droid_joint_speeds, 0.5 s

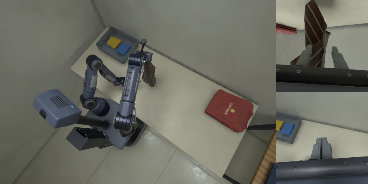R joints -57 17 -36 70 -11 59 3, 549 -84 609, 67 21 -71, 30 -95 0, 2. L joints -15 51 -9 126 154 54 -10, 495 1 190, 70 -59 -40, 65 76 0, 46. Torso joints 589. Base. Camera 151 -401 1341, 19 27 -94, 56 -82 -13

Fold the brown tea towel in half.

[0.00, 0.00, 0.00, 0.00, 0.00, 0.00, 0.00, 0.99, -0.02, 0.16, 0.03, -0.23, 0.03, -0.08, 0.03, 0.73, 0.000, 0.000, 0.000, 0.000]
